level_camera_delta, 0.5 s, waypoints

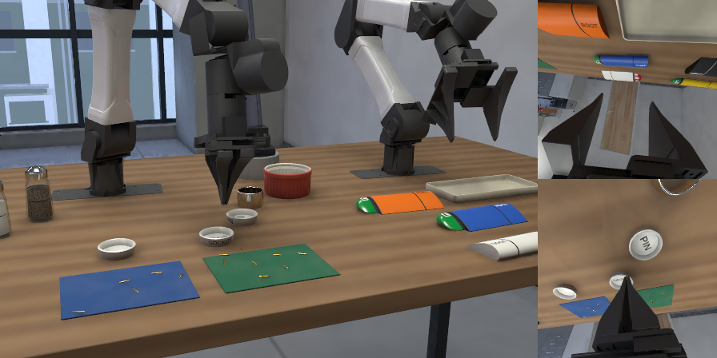R -66 247 812, 4 97 -24, 96 3 28, 1. L 349 177 952, 10 64 -76, 99 -1 12, 75. Camera 301, 0 26 97, 100 0 0

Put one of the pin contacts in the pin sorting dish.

R517521530499495500499
